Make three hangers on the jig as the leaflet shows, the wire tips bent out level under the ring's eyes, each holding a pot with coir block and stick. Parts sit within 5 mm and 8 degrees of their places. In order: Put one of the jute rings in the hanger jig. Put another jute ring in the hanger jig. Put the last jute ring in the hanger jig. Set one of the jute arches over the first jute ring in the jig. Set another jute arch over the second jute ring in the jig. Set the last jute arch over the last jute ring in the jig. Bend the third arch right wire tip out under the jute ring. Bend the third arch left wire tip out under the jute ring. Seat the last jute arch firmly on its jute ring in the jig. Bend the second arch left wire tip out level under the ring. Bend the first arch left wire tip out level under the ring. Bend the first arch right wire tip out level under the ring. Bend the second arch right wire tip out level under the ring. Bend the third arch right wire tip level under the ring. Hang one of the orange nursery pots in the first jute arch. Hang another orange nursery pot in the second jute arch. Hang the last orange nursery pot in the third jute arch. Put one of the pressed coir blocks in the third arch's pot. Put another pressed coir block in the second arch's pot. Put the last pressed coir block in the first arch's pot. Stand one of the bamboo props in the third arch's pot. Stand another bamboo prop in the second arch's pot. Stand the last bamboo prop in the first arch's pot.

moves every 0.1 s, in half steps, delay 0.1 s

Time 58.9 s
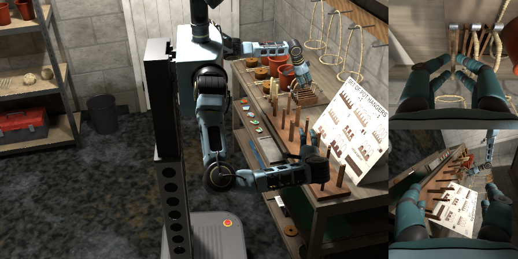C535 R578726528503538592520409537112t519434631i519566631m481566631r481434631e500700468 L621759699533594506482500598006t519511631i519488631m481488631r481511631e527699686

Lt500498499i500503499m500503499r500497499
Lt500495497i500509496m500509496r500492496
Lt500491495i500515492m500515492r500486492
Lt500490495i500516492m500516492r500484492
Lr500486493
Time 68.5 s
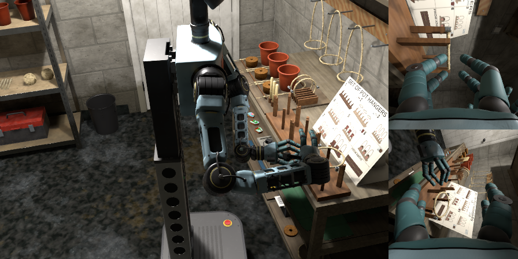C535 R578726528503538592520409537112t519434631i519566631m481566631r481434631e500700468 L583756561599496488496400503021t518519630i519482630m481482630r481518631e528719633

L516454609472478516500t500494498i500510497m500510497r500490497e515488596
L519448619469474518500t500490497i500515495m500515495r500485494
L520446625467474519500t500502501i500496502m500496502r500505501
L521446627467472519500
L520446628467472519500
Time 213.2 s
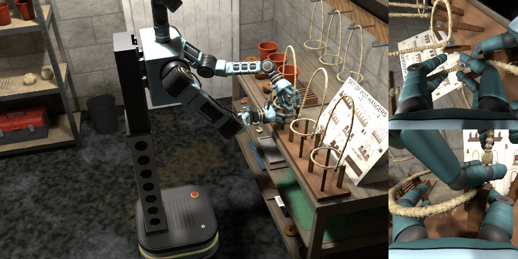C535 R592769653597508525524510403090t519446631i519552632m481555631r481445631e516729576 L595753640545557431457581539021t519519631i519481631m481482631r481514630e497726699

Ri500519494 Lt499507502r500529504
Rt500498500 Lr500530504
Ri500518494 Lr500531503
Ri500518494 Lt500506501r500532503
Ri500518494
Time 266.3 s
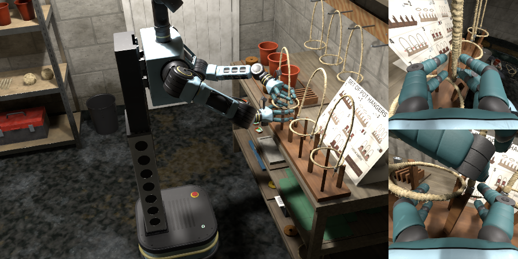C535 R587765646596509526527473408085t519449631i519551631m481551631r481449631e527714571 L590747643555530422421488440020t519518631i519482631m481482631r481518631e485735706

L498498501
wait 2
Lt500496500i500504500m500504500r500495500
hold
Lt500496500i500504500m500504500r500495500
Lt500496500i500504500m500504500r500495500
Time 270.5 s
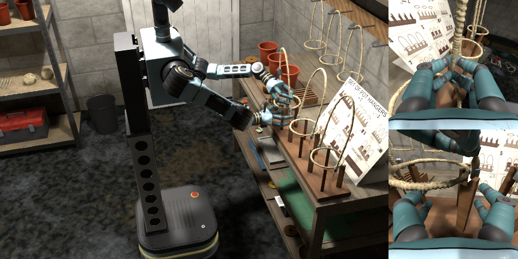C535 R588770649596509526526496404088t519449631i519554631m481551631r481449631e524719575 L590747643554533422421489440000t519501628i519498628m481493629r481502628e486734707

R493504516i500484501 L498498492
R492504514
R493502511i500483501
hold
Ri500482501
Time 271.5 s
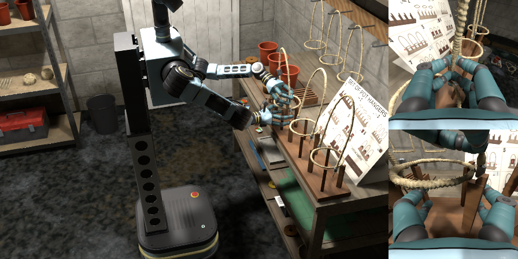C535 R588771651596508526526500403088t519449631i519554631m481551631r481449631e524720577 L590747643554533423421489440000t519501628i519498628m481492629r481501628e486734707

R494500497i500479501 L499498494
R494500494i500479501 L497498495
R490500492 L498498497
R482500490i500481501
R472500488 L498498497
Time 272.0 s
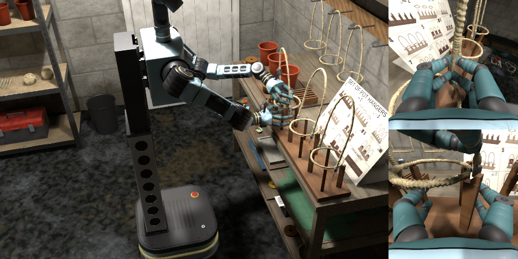C535 R588771649596509526526500403083t519449631i519549632m481551631r481449631e524720576 L590747643554533422421489440000t519501628i519498628m481492629r481501628e486734707

R462502487i500484500e502500487
R457500486i500501500 Li500529477m500535475r500470477
R449502484i500513499 Lr500471477
R443502482t500510500i500499499m500490500r500510500 Lt500477485i500530476m500537473r500469475
R442504476497500499500t500512500i500502499m500488500r500512500
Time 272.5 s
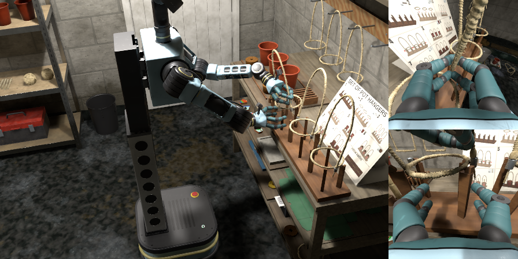C535 R579772647596509526526500404076t519449631i519542632m481551631r481449631e524720572 L590747643554531422421488440000t519504629i519498628m481492630r481501628e486734707

R447506466495500499500t500512500i500502499m500488500r500512500
R460508456491498496500i500500499m500494500 Li500530476
R471510450488498495500t500506500i500486499m500490500r500510500
R479510449488498495500t500502500i500498500m500498500r500502500
R484508456489498497500t500503500i500495500m500496500r500504500 Lt500476484
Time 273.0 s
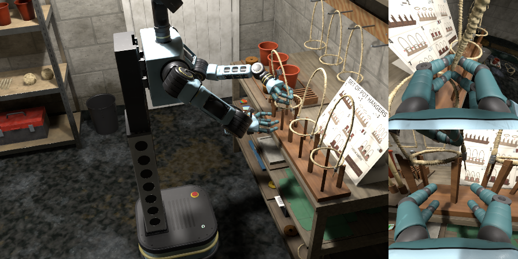C535 R570773639596509527527494404055t519464631i519535631m481535631r481465631e522721566 L590747643554531422421488440000t519505630i519498628m481492630r481501628e486734707

R490504471t500510498i500487498m500486497r500515497
Rt500502500i500498500m500498500r500502500
Ri500501500
hold
hold
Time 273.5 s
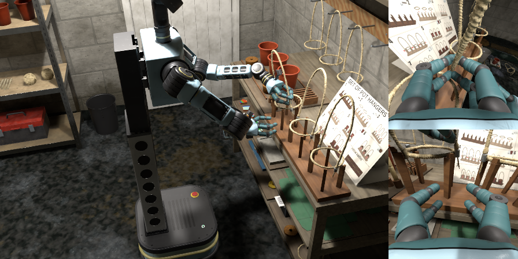C535 R569774634596509527528490405048t519468631i519532631m481531631r481469631e522720561 L590747643554531422421488440000t519505630i519497628m481492630r481501628e486734706

R497498506513500499500t500504500i500497500m500496500r500504500
R496494514531500501500t500512500i500488500m500488500r500512500
R494490522549500501500t500512500m500488500r500512500
R492488526561500501500t500502500i500495500m500496500r500504500
R492486530568500502500t500504499i500495499m500494499r500506499
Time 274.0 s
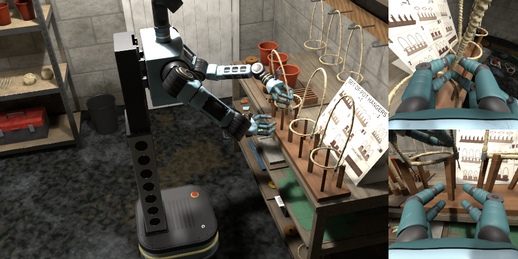C535 R569773637596503528528512405029t519478631i519523631m481522631r481478631e520722563 L590747643554531422421488440000t519506630i519497628m481492630r481501628e486734706

R491486533573500501500t500503500i500496500m500497500r500503500
R491484533573500501500t500504499i500497499m500495499r500504499e484524535
R490484534573498501500t500503499i500496499m500495499r500504499
R490486534573498501500t500501500i500499500m500498500r500502500
R491486533574498500500t500502500i500497500m500497499r500504499
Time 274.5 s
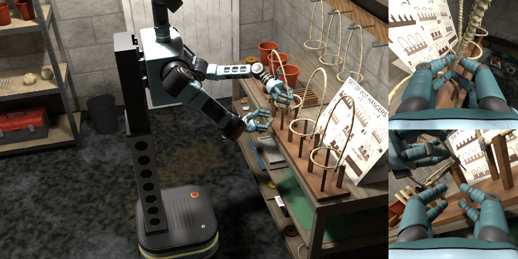C535 R567770643596491527528554420021t519481630i519519630m481517630r481482630e517727568 L590747643554531422421488440000t519506630i519497628m481492630r481501628e486734706

R491486533574500500500t500499501i500500501m500502501r500498501
R491484533574500503500i500501501r500498501
R490486534574498503500
R490486534574498503500
R491486533573500501500
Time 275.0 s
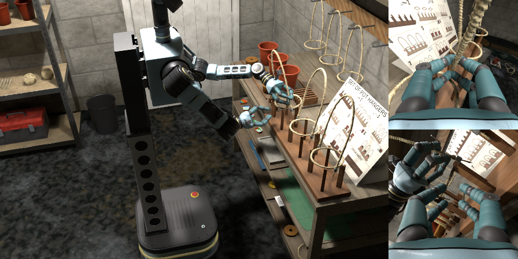C535 R566767651596478519527589463022t519481631i519519631m481518631r481482631e511733579 L590747643554531422421488440000t519506630i519497628m481492630r481501628e486734706

R493484532568500502500
R506484526557500502500
R522482522542498501500
R536484514
R543484510512500500500
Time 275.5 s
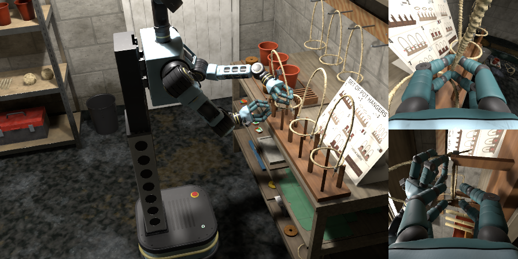C535 R568763656596473510527596498022t519481631i519519631m481519631r481481631e508734588 L590747643554531422421488440000t519506630i519497628m481492630r481501628e486734706

R541486506
R535488505t500505500i500495500m500495500r500505500
R530490503e514486508
R526490501t500505500m500495500r500505500
Rt500505500i500495500m500495500r500505500
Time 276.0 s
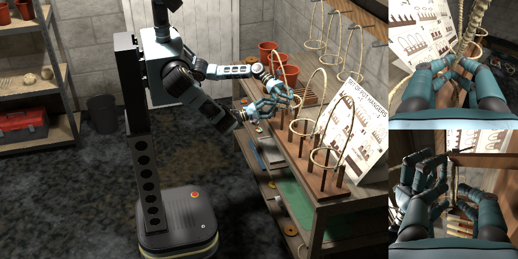C535 R576761657596473509527596500013t519486631i519515631m481514631r481486631e510732591 L590747643554531422421488440000t519506630i519497628m481492630r481501628e486734706

R509496499t500505500i500495500m500495500r500505500
Rt500505500i500495500m500495500r500505500
Rt500500499i500495500m500495500r500505500
Rt500502499i500499500m500498499r500502499
Rt500505498i500496498m500494497r500505497
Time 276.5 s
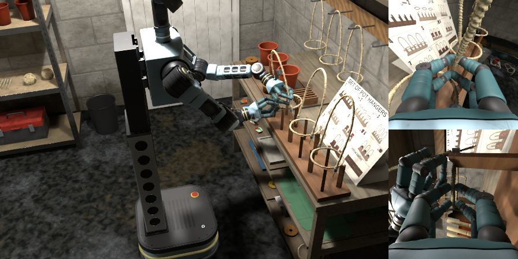C535 R577761657596473509527596500005t519489631i519510631m481511632r481489632e511732591 L590747643554531422421488440000t519506630i519497628m481492630r481501628e486734706

Lt499477485i500529479m500534476r500471478
Rt500504499i500496498 Lt499478486i500527480m500532478r500473480
Lm500533477
Lt500477486
R498498497
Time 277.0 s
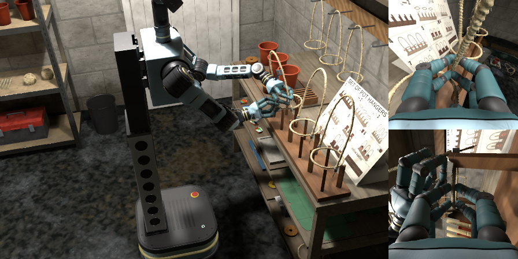C535 R577761657596473509527596500003t519490631i519510631m481510631r481490631e511731591 L590747643554531422421488440000t518506630i519497628m481492630r481501628e486734706

Lt500479488i500525483m500530481r500475483
Lt500485492i500517490m500522488r500483490
Lt500488494i500513493m500518491r500487493
hold
Lr500486492
hold
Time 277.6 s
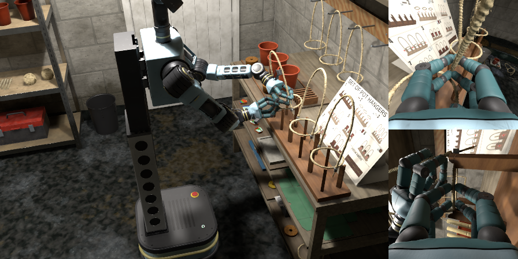C535 R577761657596473509527596500003t519491631i519510631m481510631r481491630e511731591 L590747643554531422421488440000t519506630i519496629m481492630r481502629e486734706

Lt500490495i500512494m500516492r500489494
Lt500499498i500501498m500505496r500500498
Lt500510500i500489502m500493500r500513502
Lt500513501i500485502m500488501r500517502
hold
Li500492501m500493501
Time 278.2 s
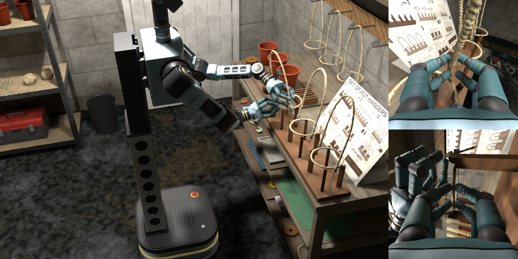C535 R577761657596473509527596500003t519491631i519510631m481510631r481491630e511731591 L590747643554531422421488440015t519517631i519486630m481485631r481515631e486734706

Ri500495498r500504499
hold
hold
R497496499499500503500 L497496499
R496496498500500504500 L497492499
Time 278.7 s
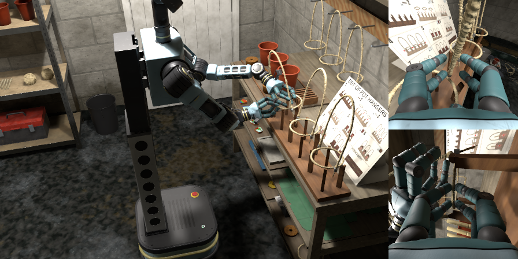C535 R577761657596473509527596500003t519491631i519510631m481509631r481491631e511731591 L590747643554531422421488440023t519520631i519481631m481480631r481520631e486734706

R496494498500500504500 L497490499
R497494499500500504500
R499494498500500504500
R499494498500500504500
R499494498500500504500
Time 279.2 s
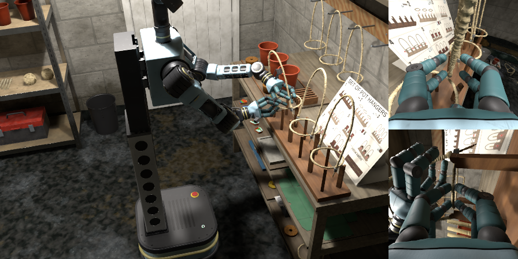C535 R577760657597477509523597500003t519491631i519510631m481509631r481492631e512731588 L589746643554531422421488440023t519520631i519480631m481480631r481520631e486734707

R497494499501500506500
hold
R497494499500500504500
R497494499500500504500
R497494499500500504500
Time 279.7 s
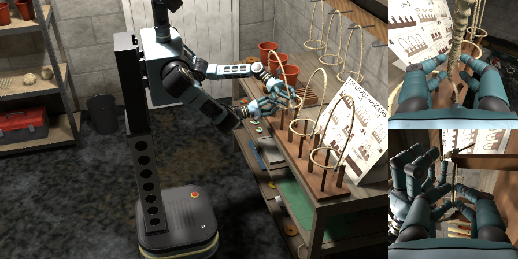C535 R577759657598480509520598500003t519491631i519510631m481509630r481492630e513731587 L590746643554531422421488440023t519520631i519480631m481480631r481520631e486734707

R497496499501500506500m500497499r500502499
R497496499
R496496498502498503500
R496496498502498503500
R495496496501496502500
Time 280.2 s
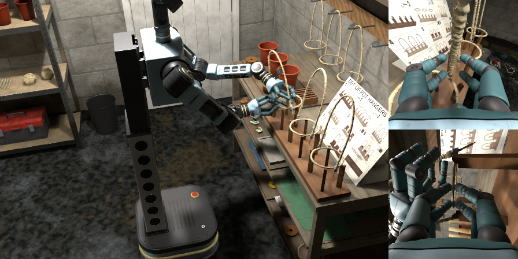C535 R577759657598484510516599501003t519490631i519510631m481509631r481491631e513731585 L590746643554531422421488440023t519520631i519480631m481480631r481520631e486734707

R494498497499496503500
R492498495498494501500
hold
R492498495500496500500
R494498497500496500500
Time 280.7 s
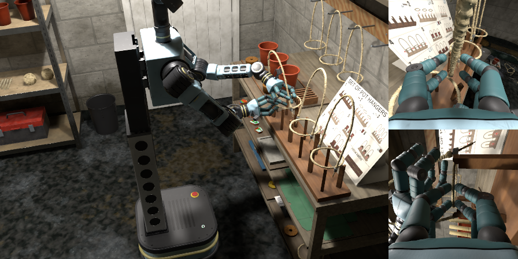C535 R576759656598485513515599501003t519490631i519510631m481509631r481491631e514730582 L589746643554531422421488440023t519520631i519480631m481480631r481520631e486734707

R494498497501494502500
R494498497
R492500495501494502500
hold
R495500496500496500500
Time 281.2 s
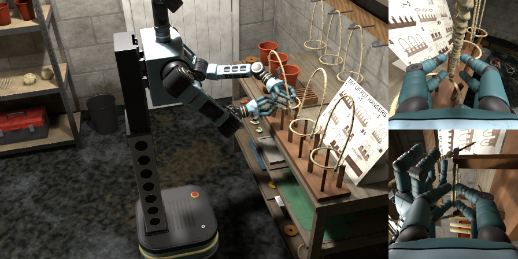C535 R575759656598486516514599502003t519490631i519510631m481509631r481491631e514730580 L590746643554531422421488440023t519520631i519480631m481480631r481520631e486734707

R494502497500496500500
R496504498
R496506498
hold
hold
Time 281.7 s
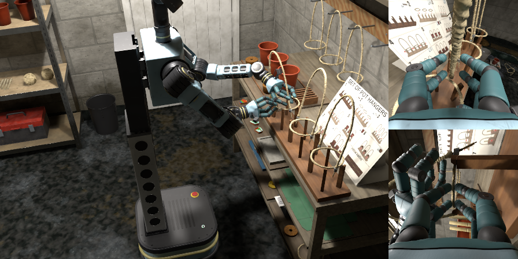C535 R574760655597486518514599502003t519490631i519510631m481509631r481491631e515730579 L589746643554531422421488440023t519520631i519480631m481480631r481520631e486734707

hold
hold
hold
hold
hold
L493498504498496501500t500498500i500501500m500502500r500498500
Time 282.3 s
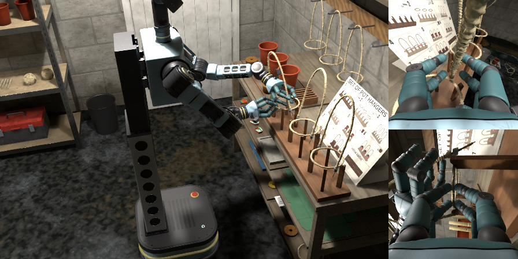C535 R574760655597486518514599502003t519490631i519510631m481509631r481491631e514730579 L589746643554531422421488440023t519520631i519480631m481480631r481520631e486734707

L489498509499492503500
L486498511498490504500
L484498512498490504500t500498500i500502500m500502500r500498500
L483498510498490504500i500501500
L484498512498488504500i500501500
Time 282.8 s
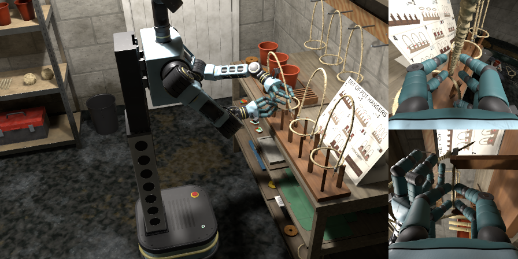C535 R574760655597486518514599502004t519490631i519510631m481509631r481491631e514730579 L588746645558531424424486436019t519517631i519482631m481482631r481518631e483736708

L484498512498488504500t500494500i500504500m500505500r500495500e479508515
L484498512497490502500
L488498507498492501500t500494500i500504500m500505500r500495500
L493498504t500494500i500504500m500505500r500495500
Lt500494500i500504500m500505500r500495500
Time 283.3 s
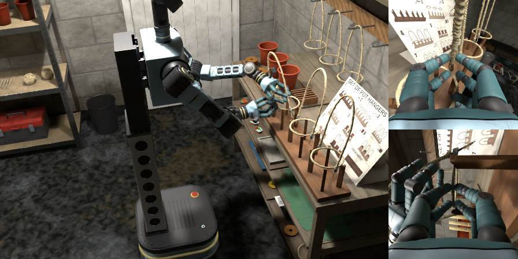C535 R574760655597486518514599502004t519490631i519510631m481510631r481491630e514730579 L585746647563531428429483431008t519510631i519486631m481488631r481512631e478738711

Lt500499499i500502500m500505500r500495500
L500498496t500500499i500499500m500505500r500495500
L501498495t500498499i500501500m500503500r500497500
L502498492t500496499i500502499m500500499r500500499
L504496491i500503499
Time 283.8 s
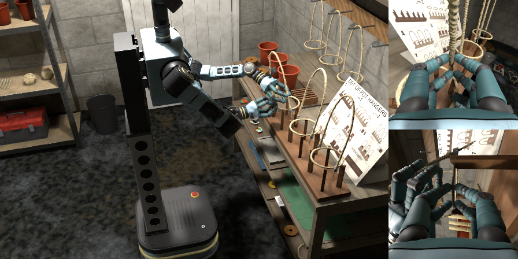C535 R574760655597486518513599502004t519490631i519510631m481509631r481491630e514730579 L585746647563531429430483431006t519508631i519486631m481493631r481507631e478738711

L504496491t500498500
L505496492
L505496492
L504496491
L504496491
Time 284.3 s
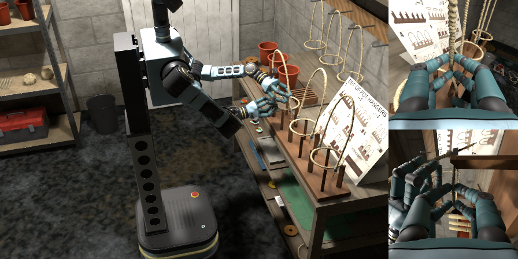C535 R574760655597486518514599502002t519491631i519509630m481508630r481492630e514730579 L587745645563531429430483431005t519507632i519486631m481492630r481508630e480737709

L504496491
hold
hold
hold
hold
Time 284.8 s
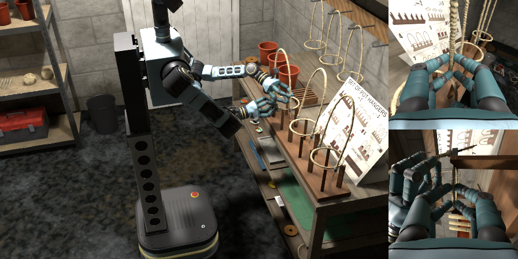C535 R574760655597486518513599502002t519491631i519509631m481508630r481492630e514730579 L587745644563531429430483431005t519507632i519486631m481492630r481508630e481737708

R498498501
R498500504i500496499m500499500r500502500
Rt500501500i500499500r500501500
R496500505t500499500i500501500m500501500r500499500
Rt500497500i500503500m500503500r500497500
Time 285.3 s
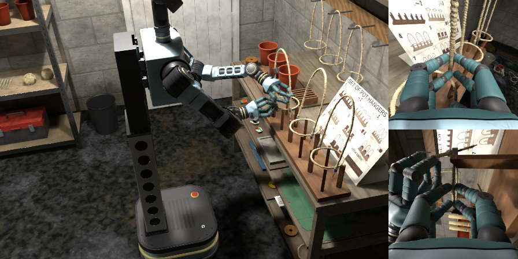C535 R574760656597486518514599502004t519490631i519510631m481508631r481491631e514730579 L587745644563531429430483431005t519507632i519486631m481492630r481508630e481737708

Rt500495500i500505500m500505500r500495500
Rt500494500i500506500m500507500r500493500
Rm500506500
hold
hold
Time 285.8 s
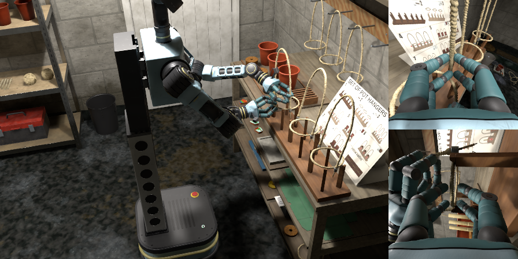C535 R574760656597486518513599502017t519483631i519516631m481516631r481484631e514730580 L587745644563531429430483431005t519507632i519486631m481492630r481508630e481737708

hold
Lt500499499i500502499
Lt500499500i500501500
Lt500501500i500499500m500499500r500501500
Lt500503500i500496500m500496500r500504500
Lt500505500i500494500m500494500r500506500
Lt500513500i500490500m500490501r500510501
Lt500510500i500495500m500491501r500509501
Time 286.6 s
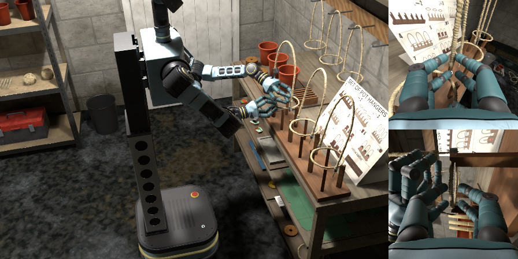C535 R574760656597486518513599502017t519483631i519517631m481517631r481483631e514730579 L587745644563531429430483431017t519514632i519480631m481487631r481513631e481737708

Lt500506499i500500499
Li500502500
hold
R497500499 L496498500
R485500497 L487494510
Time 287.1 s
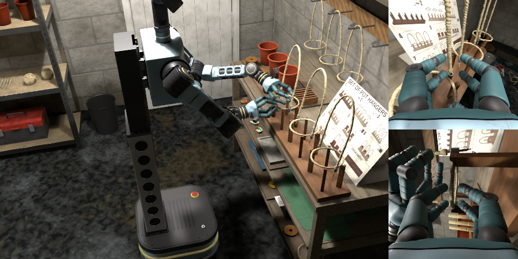C535 R574760656597486518513599502017t519483631i519517631m481517631r481483631e514730579 L587745644563531429430483431024t519520631i519480631m481481631r481520631e481737708

R471502494 L479490519
R460504491 L468486524
R453506491 L457482521
R440508489499500498500 L443480510
R426512485495500499500t500494500i500506500m500506500r500494500e482512490 L430480499
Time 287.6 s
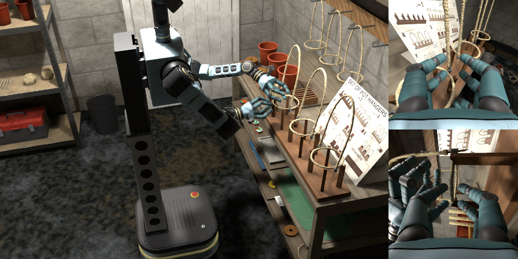C535 R566761655597486518513599502017t519483631i519517631m481517631r481483631e512732577 L581742648563531429430483430024t519520631i519480631m481480631r481520631e475739713

R420522487480502498500t500484500i500516500m500517500r500484500e483512494 L418478490
R427532490461502497500 L411472487
R436540494447504496500i500511500m500511500 L409464487
R445544497438502497500 L410456488500502500500
R450544497435502496500 L413452491
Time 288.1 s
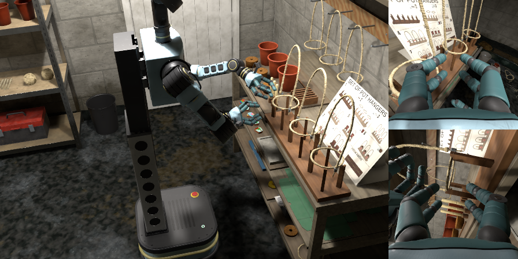C535 R552768653597490520515596476048t519467631i519532631m481532631r481468631e508735577 L563736647563531429430484430024t519520631i519480631m481480631r481520631e462742716

R451544499432502496500 L422450493
R450542497431500494500 L434454495
R448538498431500494500 L449464495
R448538498431498494500 L468476498
R448538498431498494500
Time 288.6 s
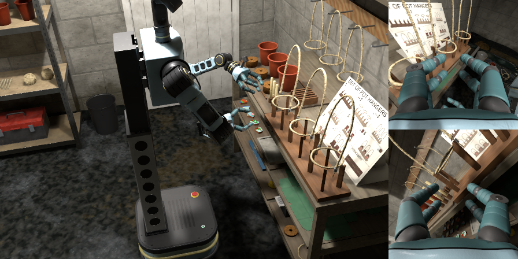C535 R542777653597497523518573434049t519467631i519533631m481533631r481467631e505737578 L551728646563531429430484431024t519520631i519480631m481480631r481520631e455742718

R449538495431496494500e491506512
R449536495433496493500
R447534496433494493500
R447532496433494493500e478510506
R449530495438494493500e474514499
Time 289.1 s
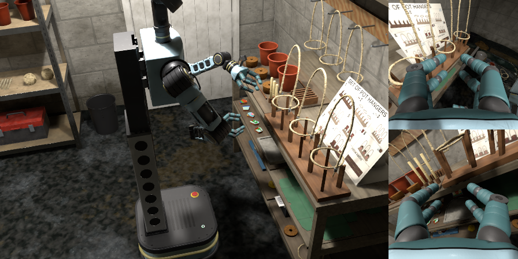C535 R531784653597504526523533408049t519467631i519533631m481533631r481467631e502739581 L550727646563531429430483431024t519520631i519480631m481480631r481520631e455742718

R455526494444494491500e474514499
R462522495454494492500
R472516496465496495500
R480510498477498497500
hold
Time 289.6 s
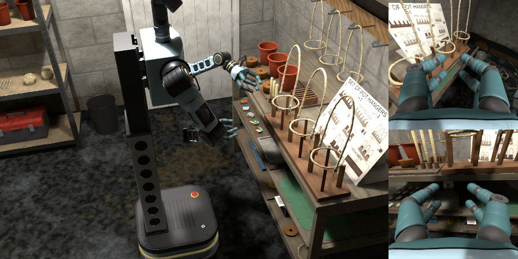C535 R524789652596508527527502404049t519467631i519533631m481533631r481467631e498741581 L550727646563531429430483431024t519520631i519480631m481480631r481520631e455742718

hold
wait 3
L497498495500502500500
L496494486501506502500
L495492473503512501500e533492509
L495488459505520501500e550486514
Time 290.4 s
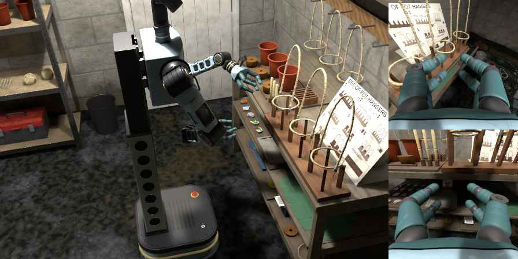C535 R524789652596509527527500404049t519467631i519533631m481533631r481467631e498741581 L550727645562531428429483432024t519520631i519480631m481480631r481520631e455742718

L492488447509530504500e568478518
L487486438512538505500e583468519
L482488434517544506500e597456522
L477490437525548506500e607442525
L475494445530550508500e615426525
